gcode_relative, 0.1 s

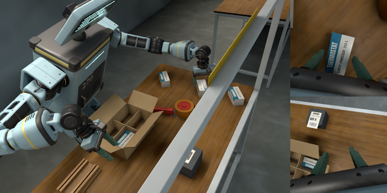R 441 -387 254, 49 14 -86, 27 -96 0, 58. L 627 359 52, 6 -16 -99, -92 -40 0, 78. Base. Camera 835 -802 967, -36 67 -65, 91 39 -10

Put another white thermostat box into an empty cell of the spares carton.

T2 G91 G1 X0.0 Y-0.1 Z-0.3 A0.0 B0.0 C0.0 S51.0
